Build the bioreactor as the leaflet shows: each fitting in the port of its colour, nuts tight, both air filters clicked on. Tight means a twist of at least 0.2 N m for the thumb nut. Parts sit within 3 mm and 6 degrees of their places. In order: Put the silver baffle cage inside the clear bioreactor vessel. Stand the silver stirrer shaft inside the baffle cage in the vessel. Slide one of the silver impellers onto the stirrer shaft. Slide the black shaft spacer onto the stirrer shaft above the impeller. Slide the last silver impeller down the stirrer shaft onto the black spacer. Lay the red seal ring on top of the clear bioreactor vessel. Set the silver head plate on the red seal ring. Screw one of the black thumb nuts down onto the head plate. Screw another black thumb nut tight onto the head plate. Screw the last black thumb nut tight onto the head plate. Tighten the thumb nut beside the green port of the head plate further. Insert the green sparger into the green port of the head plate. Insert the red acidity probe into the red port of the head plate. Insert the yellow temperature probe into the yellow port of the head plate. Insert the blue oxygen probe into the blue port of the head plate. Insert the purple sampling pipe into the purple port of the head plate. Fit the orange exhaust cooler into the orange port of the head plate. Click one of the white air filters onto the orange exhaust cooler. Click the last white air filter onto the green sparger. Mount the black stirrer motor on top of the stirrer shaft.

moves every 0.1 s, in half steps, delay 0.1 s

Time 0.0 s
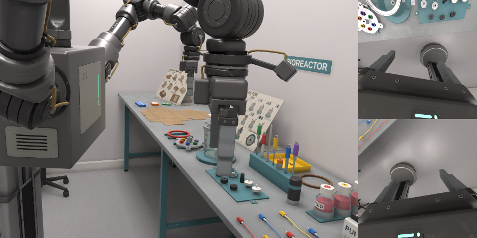C514 R517549374500600500498500400110e458469351 L513558584500600500499500400110e457475609

hold
R500494500 L500496500
R500482500e500484500 L500482500e500484500
R500466500e500466500 L500466500e500466500
R500450500e500452500 L500450500e498450498
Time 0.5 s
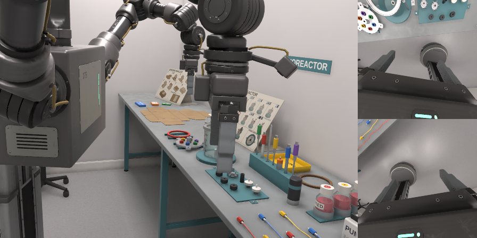C514 R517547374500600500499500400110e458468352 L513555584500600500499500400110e456474609

R498444500e498448504 L498444500e498448498
R498446500e498450504 L498444500e498450498
R500450500e498452502 L500448500e498452498
R500458500e502456500 L500458500e500456500
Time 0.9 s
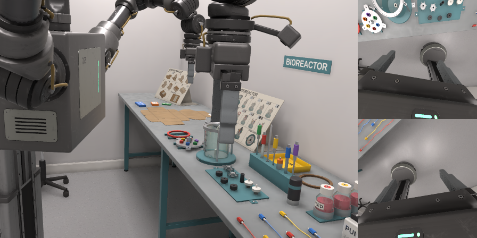C514 R517536374500600500498500400110e458458352 L513545584500600500499500400110e456464608

R500458500e502456500 L500458500e502456500
R500456500e500456498 L500456500e502456502
R500460500e502458496 L500460500e502458502
R500474500e505468494 L500476500e504468504
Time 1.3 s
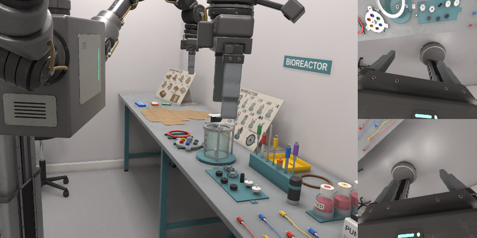C514 R517527374500600500498500400110e458450352 L513536584500600500499500400110e456455608

hold
hold
hold
hold
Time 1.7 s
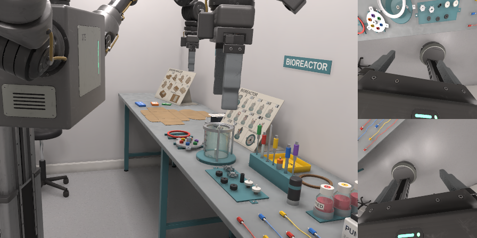C514 R517526374500600500498500400110e459446351 L513535584500600500499500400110e457451609

hold
L498498500
L498498502
R500500500 L497498506
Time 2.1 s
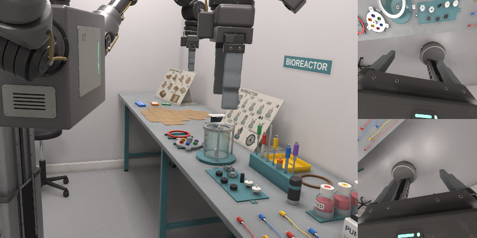C514 R517525374500600500498500400110e459446351 L513534584500600500499500400110e457451609

L495500511498498498500
L490500519496496498500
L483502524496494498500e470510519
L481504530496494498500e464510520
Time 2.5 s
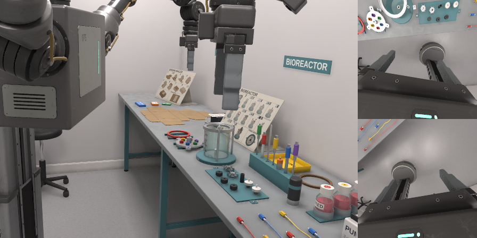C514 R517526374500600500498500400110e459446351 L512534587501600498500498400110e454453611

L476506532494494495500e457516525
L474508533492492495500e452524533
L472514535490492495500e448530537
L470520535489492495500e448538537
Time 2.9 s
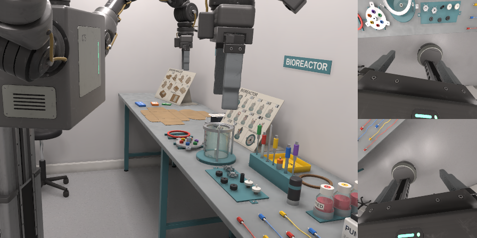C514 R517525374500600500498500400110e458446351 L507536593504600494505494400110e446456616

L468526533487494494500e447546538
L467532525487496494500e447552538
L468538517485498494500e451562539
L471546507483500494500e455572539
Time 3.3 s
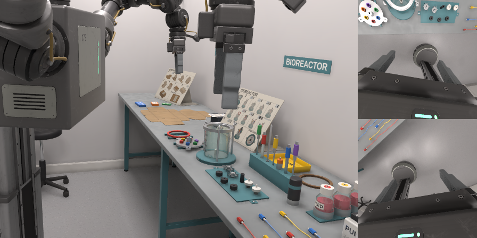C514 R517525375500600500498500400110e459446351 L501541599509599485508485402110e436465624

L476552497481502494500e462580538
L482558484478506496500
L487560470478510496500e483588530
L495560457477514493500e493600527
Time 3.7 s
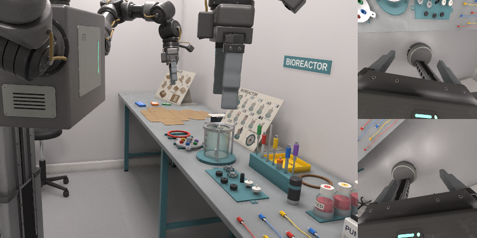C514 R517525375500600500498500400110e459446351 L497552597512595471505471405110e428480631

L502558444477518493500e508600523
L508554430479524494500e524598519
L513550421481528492500e539592510
L518544411483530490500
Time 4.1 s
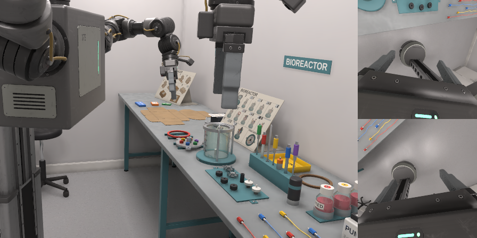C514 R517525375500600500498500400110e459446351 L497563586511589456491457410110e429499636

Re500500500 L521536402483534490500e567580497
L521528398487540491500e581570491
L521518398491542489500e590552484
L519512397495544487500e597538476
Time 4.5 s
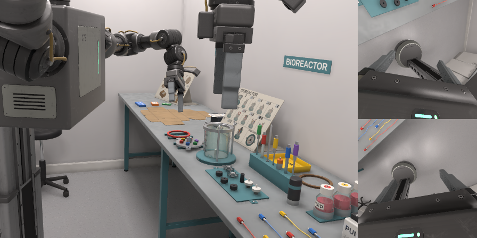C514 R517525375500600500498500400110e458446351 L501570567504583445467449421110e442515635

L515506401498546486500e596520472
L512500407502548484500e598504467
L509496417506546485500e603494461
L508494426510546485500e597478456
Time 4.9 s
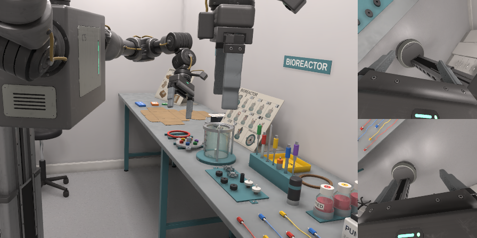C514 R517525374500600500498500400110e459446351 L504571548495583445439453436110e461520630

L505494438514544485500e594464454
L503492450516544484500e584452453
L502490462518540484500e574446452
Re500498500 L503490472520538484500e568438449
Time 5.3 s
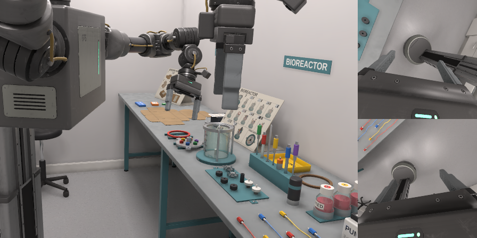C514 R517525374500600500498500400110e459446351 L505570537489589455418466454110e479514621

L504492482524536485500e560430450
L505492492524532485500e548432449
L508486499524528486500e539428452
L508486505524526486500e531430457
